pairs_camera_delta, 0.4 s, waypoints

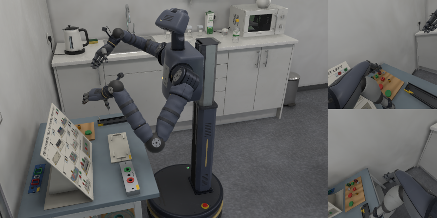R -392 -276 1802, -7 93 -37, -85 14 51, 96, tips 15 -12 123, 21 106 124, 4 106 125, -13 107 122, -28 104 102. L -342 -32 1530, -15 58 80, 94 34 -7, 96, tips 15 12 123, 21 -106 124, 4 -106 125, -13 -107 122, -28 -104 102. Base. Camera 897, -2 -88 -48

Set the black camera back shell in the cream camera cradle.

R: position x=+0 y=+0 z=+0 | L: position x=+14 y=-7 z=+94 rotation rx=-17.4 ry=+15.9 rz=+17.2
